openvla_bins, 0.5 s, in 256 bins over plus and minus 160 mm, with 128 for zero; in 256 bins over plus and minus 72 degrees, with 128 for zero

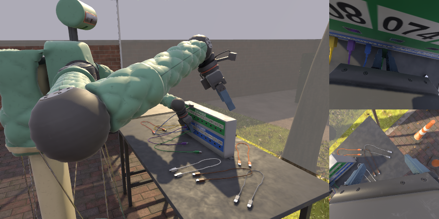R 217 -27 754, 51 83 21, -6 28 -96, 110. L 175 134 1416, 45 78 43, 41 25 -88, 13. Base. Camera 590, -2 -96 -28

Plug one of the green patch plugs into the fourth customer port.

129 128 128 128 128 128 255 127 129 127 128 128 128 0 128 128 128
